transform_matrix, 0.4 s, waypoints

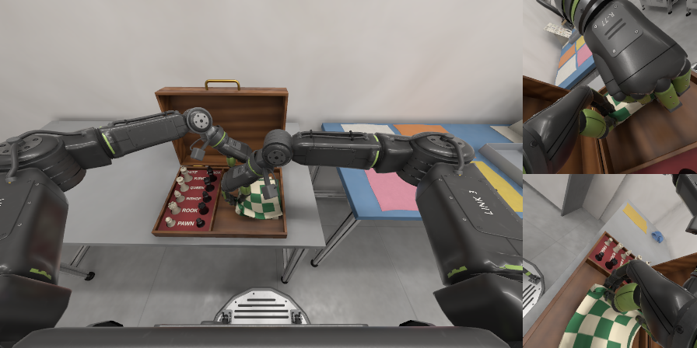R 387 69 83, 0 0 -100, 1 100 0, 0, tips 16 44 122, 24 56 124, 7 55 124, -10 43 56, -22 42 51. L 495 67 81, 0 1 -100, 0 100 1, 0, tips 18 -42 123, 23 -56 125, 6 -53 124, -10 -43 56, -22 -42 51. Base. Head 0 49. Camera 101 1 531, 66 0 -75, 0 -100 0
right matrix: -1.000 0.012 0.004 0.387 0.012 1.000 0.001 0.069 -0.004 0.001 -1.000 0.083; gripper: 0.000; thumb: 0.016 0.044 0.122; index: 0.024 0.056 0.124; middle: 0.007 0.055 0.124; ring: -0.010 0.043 0.056; little: -0.022 0.042 0.051
left matrix: -1.000 0.003 0.005 0.495 0.003 1.000 0.006 0.067 -0.005 0.006 -1.000 0.081; gripper: 0.000; thumb: 0.018 -0.042 0.123; index: 0.023 -0.056 0.125; middle: 0.006 -0.053 0.124; ring: -0.010 -0.043 0.056; little: -0.022 -0.042 0.051
base: 0.000 0.000 0.000
head: -0.001 0.850

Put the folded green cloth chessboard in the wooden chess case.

right matrix: -1.000 0.012 0.005 0.387 0.012 1.000 0.003 0.083 -0.005 0.003 -1.000 0.063; thumb: 0.018 0.062 0.114; index: 0.021 0.047 0.120; middle: 0.005 0.048 0.120; ring: -0.011 0.043 0.056; little: -0.021 0.041 0.052
left matrix: -1.000 0.010 0.007 0.495 0.010 1.000 0.005 0.081 -0.007 0.005 -1.000 0.063; thumb: 0.018 -0.060 0.114; index: 0.022 -0.044 0.120; middle: 0.006 -0.045 0.120; little: -0.021 -0.042 0.051
